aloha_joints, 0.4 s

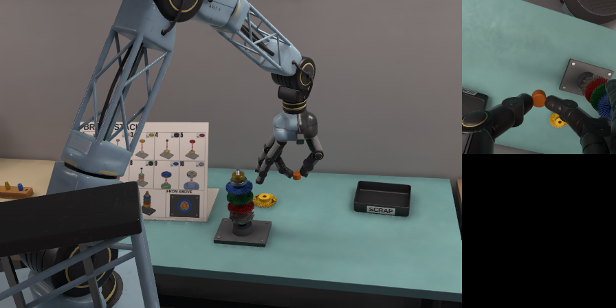R joints 54 31 1 101 0 47 -132, 462 -537 222, 1 0 -100, 19 98 0, 15, tips 0 -20 175, 30 99 175, 0 18 178, -30 99 175. Torso joints 553. Camera -808 -191 975, 88 -12 -47, -18 -98 -8
[0.945, 0.549, 0.020, 1.758, -0.008, 0.825, -2.303, 0.10, 0.000, -0.020, 0.175, 0.030, 0.099, 0.175, 0.000, 0.018, 0.178, -0.030, 0.099, 0.175, 0.553]

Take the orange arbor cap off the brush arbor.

[1.029, 0.707, 0.049, 1.718, -0.048, 0.700, -2.463, 0.01, 0.000, -0.018, 0.175, 0.030, 0.099, 0.175, 0.000, 0.015, 0.177, -0.030, 0.099, 0.175, 0.553]
